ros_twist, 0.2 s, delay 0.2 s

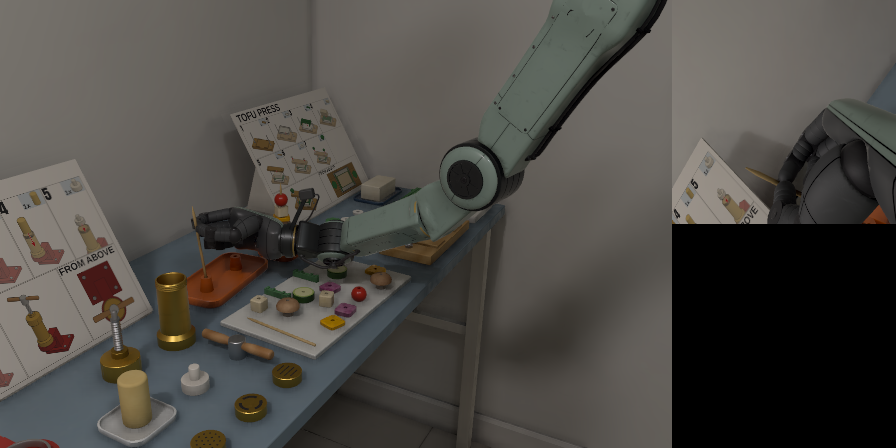R 773 17 134, 53 84 8, 85 -53 -6, 0, tips 22 46 128, 25 64 131, 8 53 82, -13 50 72. Camera 38 876 577, 43 -83 -36, -89 -46 0

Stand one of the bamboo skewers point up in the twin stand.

twist: {linear: {x: -0.006, y: -0.013, z: -0.008}, angular: {x: -0.03, y: 0.01, z: 0.00}}
gripper: {position: 0.000}
thumb: {thumb_x: 0.000, thumb_y: 0.000, thumb_z: 0.000}
index: {index_x: 0.000, index_y: 0.000, index_z: 0.000}
middle: {middle_x: 0.000, middle_y: 0.000, middle_z: 0.000}
ring: {ring_x: 0.000, ring_y: 0.000, ring_z: 0.000}
